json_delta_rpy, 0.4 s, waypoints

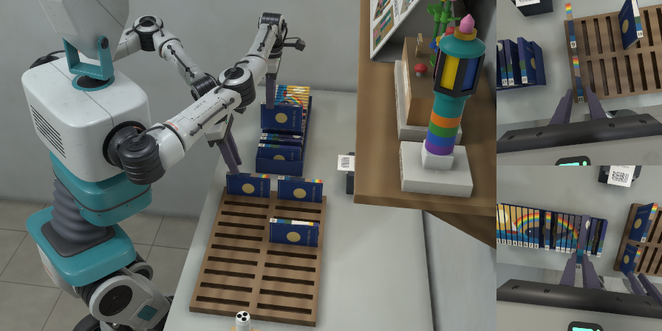R 604 -34 208, 0 0 -100, -74 -67 0, 14. L 391 -128 125, 19 -22 -96, -74 -67 0, 32. Base. Camera -421 -1214 1191, 49 62 -62, 78 -63 -1

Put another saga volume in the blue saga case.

{"right": {"position": {"x": 1.4, "y": -1.3, "z": -42.2}, "rotation": {"roll": 0.0, "pitch": -0.3, "yaw": 0.0}, "grip": 0.00}, "left": {"position": {"x": 0.1, "y": -0.4, "z": -0.1}, "rotation": {"roll": 0.0, "pitch": 0.0, "yaw": -0.1}}}
